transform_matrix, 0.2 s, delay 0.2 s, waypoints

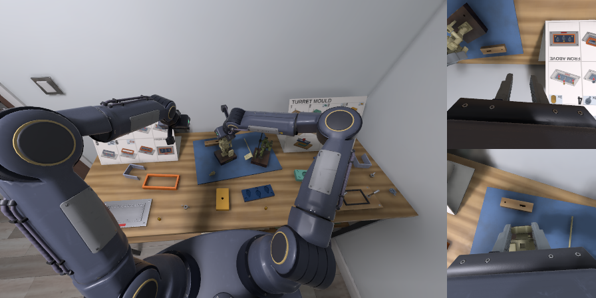R 605 -97 155, 48 16 -86, 33 -94 0, 37. L 591 93 245, 48 -10 -87, 20 98 0, 32. Base. Camera 49 -12 743, 62 -10 -78, -15 -99 0
right matrix: 0.814 0.331 0.478 0.605 0.287 -0.944 0.165 -0.097 0.505 0.003 -0.863 0.155; gripper: 0.037
left matrix: -0.854 0.197 0.482 0.591 0.170 0.980 -0.100 0.093 -0.492 -0.003 -0.871 0.245; gripper: 0.032
base: 0.000 0.000 0.000

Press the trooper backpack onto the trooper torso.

right matrix: 0.814 0.331 0.477 0.605 0.287 -0.944 0.165 -0.097 0.505 0.002 -0.863 0.155; gripper: 0.051
left matrix: -0.855 0.196 0.480 0.591 0.165 0.981 -0.105 0.093 -0.491 -0.011 -0.871 0.244
base: 0.000 0.000 0.001
